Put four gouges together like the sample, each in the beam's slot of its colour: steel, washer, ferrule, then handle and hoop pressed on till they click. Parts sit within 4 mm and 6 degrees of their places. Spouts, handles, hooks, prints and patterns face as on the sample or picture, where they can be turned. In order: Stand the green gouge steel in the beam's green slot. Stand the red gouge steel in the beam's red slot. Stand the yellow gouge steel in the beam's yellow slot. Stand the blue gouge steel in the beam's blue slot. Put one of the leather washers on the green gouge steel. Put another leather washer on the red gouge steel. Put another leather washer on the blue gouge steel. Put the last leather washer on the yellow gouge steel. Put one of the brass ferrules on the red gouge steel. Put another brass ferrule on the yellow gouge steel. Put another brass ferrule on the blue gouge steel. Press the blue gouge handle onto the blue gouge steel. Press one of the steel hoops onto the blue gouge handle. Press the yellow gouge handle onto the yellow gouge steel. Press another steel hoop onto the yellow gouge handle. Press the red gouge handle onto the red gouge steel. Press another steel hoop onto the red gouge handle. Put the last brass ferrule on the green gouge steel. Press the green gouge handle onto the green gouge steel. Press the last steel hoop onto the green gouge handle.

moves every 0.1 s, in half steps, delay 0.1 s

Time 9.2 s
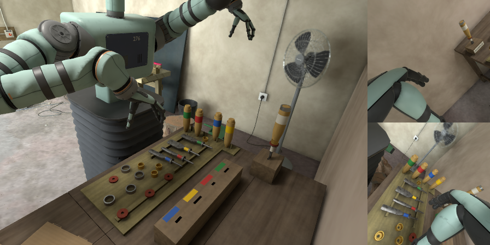C529 R476576386500600500586500551081t513490603i518589604m503590605e392544340 L567525505500600500423500564081t513510603i518411604m503411605e529488454

hold
hold
hold
hold
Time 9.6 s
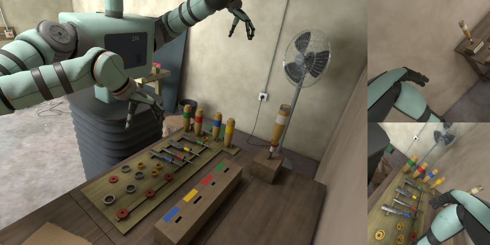C529 R476576386500600500586500551081t513490603i518589604m503590605e393544340 L567525505500600500423500564081t513510603i518411604m503411605e529488455

hold
hold
hold
Li501500500
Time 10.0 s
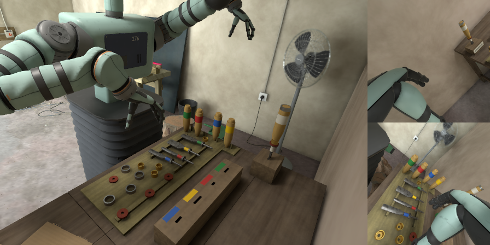C529 R476576386500600500586500551081t513490603i518589604m503590605e393544340 L566524505500600500423500564081t513510603i518411604m503411605e529488455

Lm501500500
Li502500500m502500500
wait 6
Ri501500500
Rm501500500
Ri502500500m502500500
hold
hold
hold
hold
hold
Le492490499
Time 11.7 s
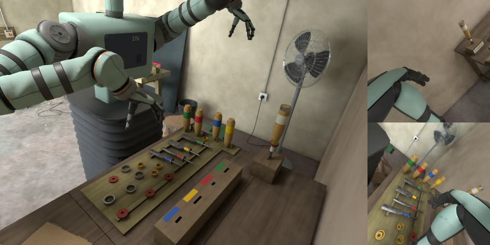C529 R476576386500600500586500551081t513490603i520589604m505590605e393544340 L566524505500600500423500564081t513510603i520411604m505411605e529488454

Le478468501
Le469452506
Le465448511
R503494506500498500500t500504501i500492501m500495500 L498492500500502500500e467454513
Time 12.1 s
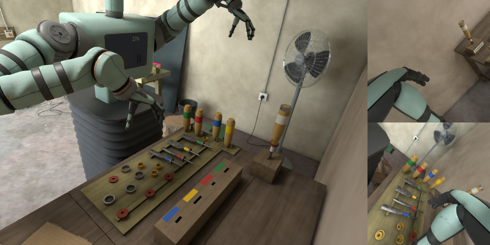C529 R476576385500600500586500551081t513490603i520589604m505590605e393544340 L567525505500600500423500564081t513510603i520411604m505411605e523478456

R512484514502494502500t500510501i500487501m500489500 L497484494500508500500
R528486530505490505500t500511501i500486501m500488500 L493482481500520500500
R552502551509486507500t500513500i500489500m500488500 L488490459500534500500
R570518567511482509500t500511500i500489500m500488500 L484502440500546500500
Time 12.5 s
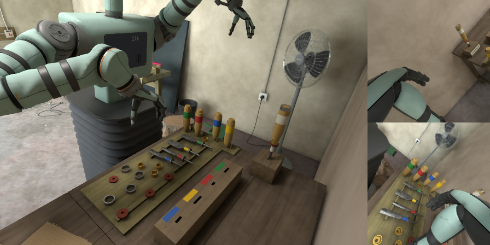C529 R480574390497600503583501555065t513500605i520575606m505579605e405546339 L565522501500600500430500572081t513510603i520411604m505411605e517472457

R577532576509480509500t500511500i500491500m500488500 L479514424500554500500
R578542580509480507500t500505500i500496500m500495500e615554541 L476526414500556500500e451474495
R576548580511480507500t500504500i500498500m500495500 L473534409498558500500e448466507
R572556579511480507500t500504500i500499500 L471538407498558500500e461474507
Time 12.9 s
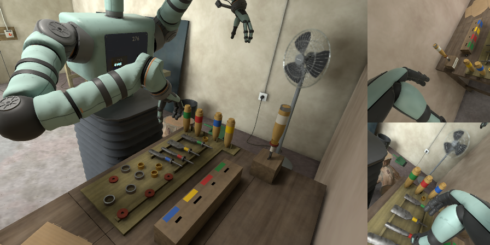C529 R495581405490599509575502566044t513510605i520566606m505567605e424553344 L562526486500600501459499591081t513510603i520411604m505411605e509468456

R571564575509482505500t500503500i500497500 L471548407498558500500e476486503
R566568568509484505500t500501500i500499500 L474556411498554500500e490494501
R559576560509486505500t500501500 L477562418498550500500e506506497
R545576548506490503500 L481562434498542500500e514516488
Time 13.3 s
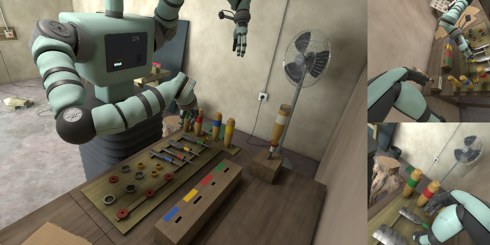C529 R512597423481597515564500577039t513513605i520564606m505565605e446566362 L556539464500600501506499600081t513510603i520411604m505411605e503465456

R528570530504494499500 L485558454498530500500e523518489
R514556516 L488550471498518500500e523518491
R503540508500500498500 L492536487e519518491
R498524502 L495522497
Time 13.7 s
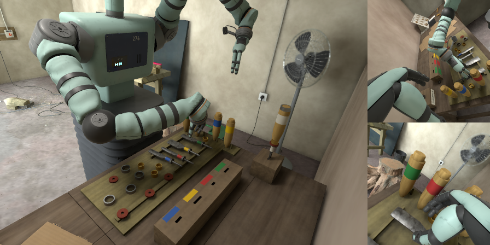C529 R518610429480596517560499580038t513514605i520564606m505565605e449571370 L554550455500600500525500597081t513510603i520411604m505411605e506467454

R498508500 L498508498
hold
hold
hold
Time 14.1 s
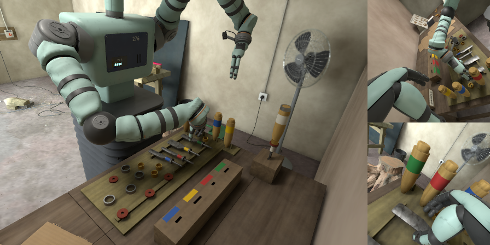C529 R518614429480597516561499580038t513514605i520564606m505565605e448573371 L554553454500600500525500597081t513510603i520411604m505411605e507469453

hold
hold
L496494503
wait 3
R498508502t500505500i500494500m500495500
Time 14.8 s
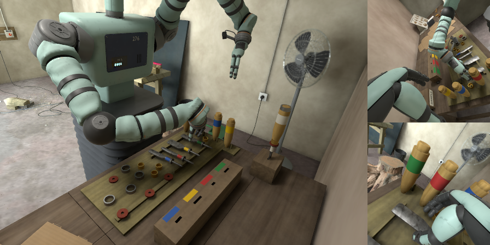C529 R518614429480597516561499580038t513514605i520564606m505565605e448573371 L553553454500600500525500597081t513510603i520411604m505411605e507469454

R498520502502502498500
R496516503t500505500i500494500m500495500
R498506500t500505500i500494500m500495500
R498502500t500505500i500494500m500495500
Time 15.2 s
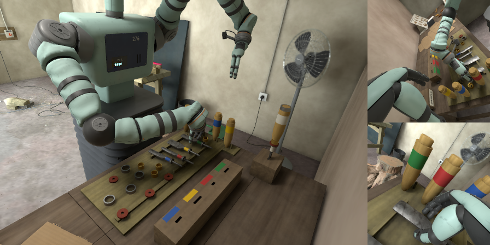C529 R518617429481597517561498579029t513518605i520559606m505560605e447575372 L554553454500600500525500597081t513510603i520411604m505411605e507469454

Rt500505500i500494500m500495500
Rt499500500i500498500m500495500
Ri500499499m500495500
Rm500495500
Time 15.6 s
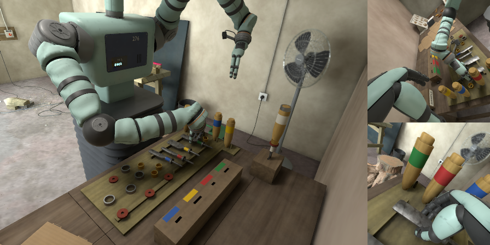C529 R518617429481597517561498579022t513520605i520555606m505554606e447575372 L553553454500600500525500597081t513510603i520411604m505411605e507469454

Rt501506499i500495499m500499499
Rt501513497i499493499m500497498
Rt502519495i499490498m500495497
Rt502519495i498490497m500493497
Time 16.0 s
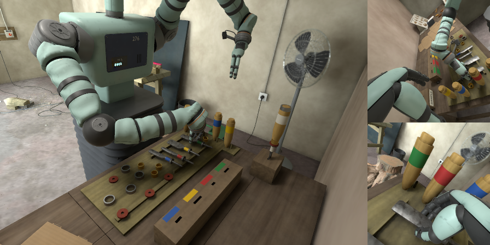C529 R518617429481597517561498579020t513521605i520554606m505552605e447575372 L554553454500600500525500597081t513510603i520411604m505411605e507469454

R496498501i498489497
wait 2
Ri498489496
hold
R498488500
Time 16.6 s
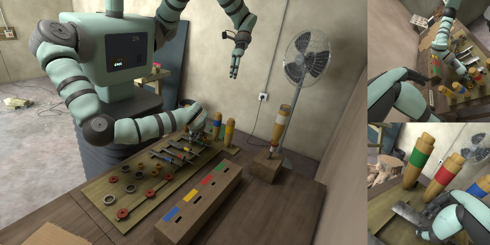C529 R517617429481597517561498579019t513522605i520553606m506552605e447575372 L553553454500600500525500597081t513510603i520411604m505411605e507469454

R498470500
R501448494493498493500
R506430483481498482500
R510426470470496474500
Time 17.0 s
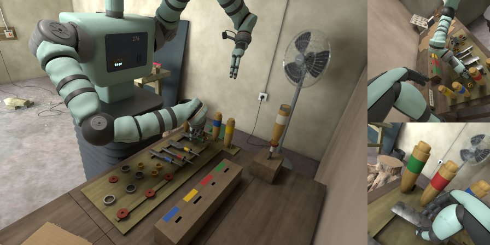C529 R518612428483597515561498579019t512521605i520553606m506552605e448572370 L554553454500600500525500597081t513510603i520411604m505411605e507469454

R516434455463494465500
R521446447460494461500
R524456440458494461500
R524464438458494459500
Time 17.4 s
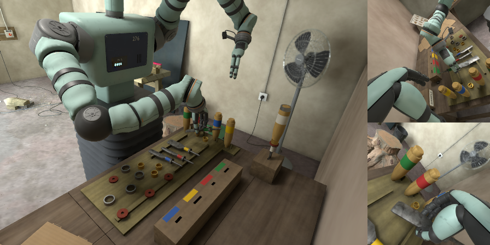C529 R523597416512598485558506581019t512521605i520553606m506552605e448562361 L553553454500600500525500597081t513510603i520411604m505411605e507469454

R525470436458494459500
R525476434458496459500
R525480434456496460500e472514490
R527484434456494460500
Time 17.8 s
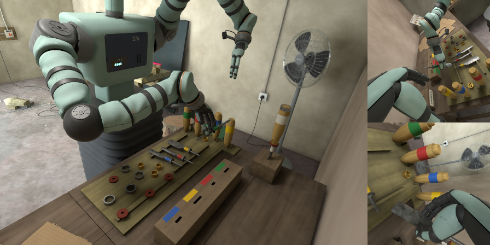C529 R530591401541580457558513580019t512521605i520553606m506552605e442562357 L554553454500600500525500597081t513510603i520411604m505411605e507469454

R527488434456494460500
R527494434458496461500
R526500438461496463500
R521506447465494466500
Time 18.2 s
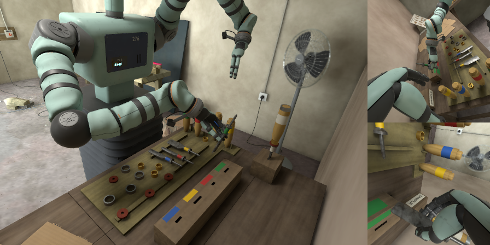C529 R537588387560552440560520577019t512521605i520553606m506552605e437565356 L553553454500600500525500597081t513510603i520411604m505411605e507469454

R516512457472496474500
R510516472481498482500
R504520487
R500518498
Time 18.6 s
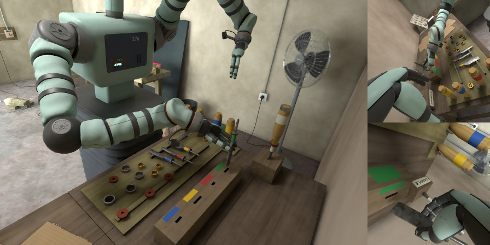C529 R541590377570526433562524574018t512521605i520553606m506552605e432570356 L553553454500600500525500597081t513510603i520411604m505411605e507469454

hold
Rt504518495
hold
hold
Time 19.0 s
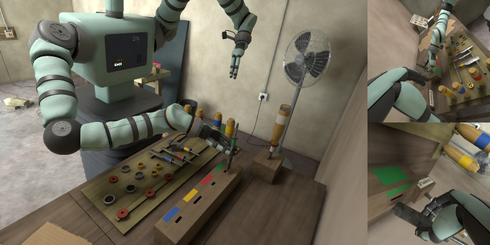C529 R542593377570525433562524574018t513521605i520553606m506552605e432571357 L553553454500600500525500597081t513510603i520411604m505411605e507469454

hold
hold
hold
hold
R501492504509502505500
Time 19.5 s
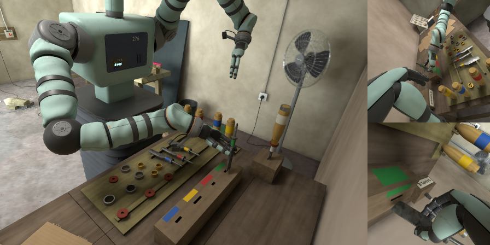C529 R542593377570525433562524574019t514521605i520553606m506551605e432571357 L553553454500600500525500597081t513510603i520411604m505411605e507469454

R503488506517504510500t501518494m499495498
R501490504513504508500
hold
hold
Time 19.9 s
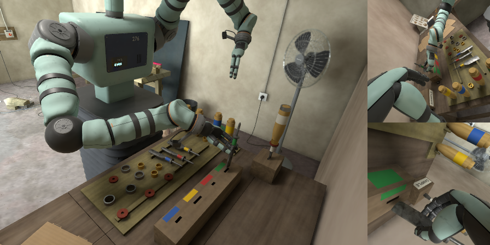C529 R542592377567534434563521575018t513522604i520554606m505551605e434569356 L554553454500600500525500597081t513510603i520411604m505411605e507469454

hold
R498502500502500500500t502516496i498487496m500497499
R500508498504500499500
R500510500504500499500
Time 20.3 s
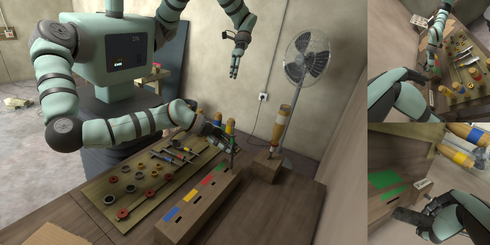C529 R542592377567535434563520575016t512523604i520555606m505549604e434569356 L553553454500600500525500597081t513510603i520411604m505411605e507469454

R498508502
R498504502505500495500
R498502500513500490500
R491502493520500483500t505515496i498486495
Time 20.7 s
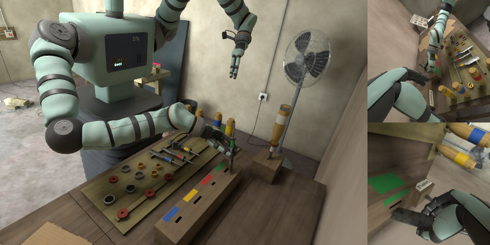C529 R542594377567536435563517576016t511524604i521554606m505550604e433571357 L553553454500600500525500597081t513510603i520411604m505411605e507469454

R486504488524500481500
R490504489516498486500t508515496i497486495
Rm500497498
hold
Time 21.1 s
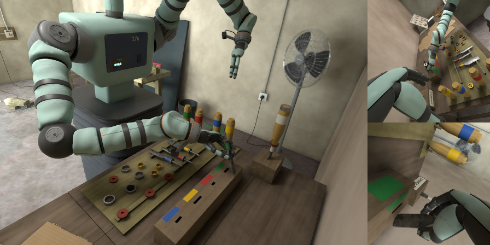C529 R541596375572537441564498577014t510524604i521554606m505547603e426575359 L553553454500600500525500597081t513510603i520411604m505411605e507469454

hold
R498478502
R498460502505502503500
R500462500516508516500
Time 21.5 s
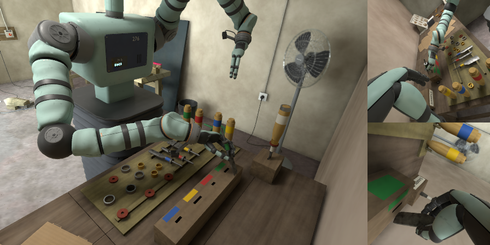C529 R541593375572537441564498577014t513523604i520555606m505545602e427573357 L553553454500600500525500597081t513510603i520411604m505411605e507469454

R502476500528514528500
R502486500533516536500
R504490499535516537500
R504492499531514534500
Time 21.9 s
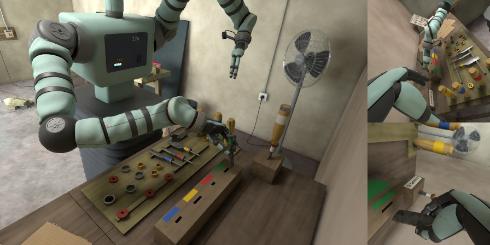C529 R541590375558559444571497571014t514523604i520555606m505545602e433566354 L553553454500600500525500597081t513510603i520411604m505411605e507469454

R502496502526512527500
R500502502516508516500
R498506500507504507500
R496504501
